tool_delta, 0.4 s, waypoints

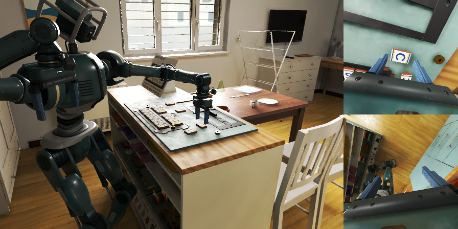R -318 225 642, 0 100 0, -39 0 -92, 110. L 154 470 1163, 0 100 0, 45 0 -89, 68. Base. Camera 522, 0 36 93, 100 0 0

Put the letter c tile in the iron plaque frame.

R500500500 L501499521500500500500
